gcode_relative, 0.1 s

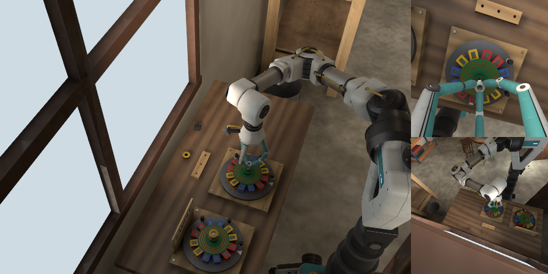R 414 -190 106, 0 0 -100, -42 -91 0, 14, tips 0 -12 199, 12 8 199, -12 7 199. Base. Camera 386 757 1386, 12 -63 -77, -98 -18 0

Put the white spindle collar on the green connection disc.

G91 G1 X0.1 Y0.4 Z-2.1 A0.0 B0.0 C0.0 S0.0
